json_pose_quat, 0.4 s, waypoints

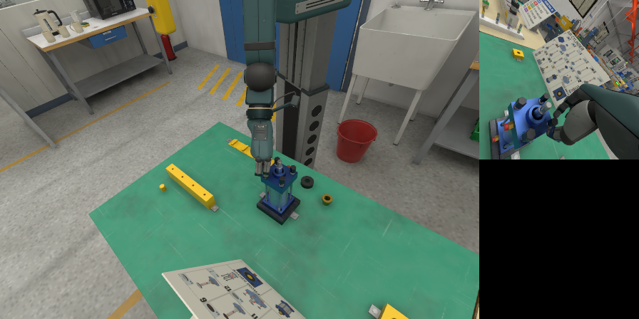R 388 474 183, 0 0 -100, 59 81 0, 11, tips 14 28 124, 18 62 126, 7 45 75. Base. Camera 581 817 645, -24 -65 -72, -89 45 -11
{"arm": {"position": [0.388, 0.474, 0.183], "rotation": [0.001, 0.309, 0.951, 0.000], "gripper": 0.011, "thumb": [0.014, 0.028, 0.124], "index": [0.018, 0.062, 0.126], "middle": [0.007, 0.045, 0.075]}, "base": [0.000, 0.000, 0.000]}

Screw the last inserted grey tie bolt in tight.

{"arm": {"gripper": 0.000, "thumb": [0.006, 0.038, 0.125], "index": [0.026, 0.052, 0.125]}}
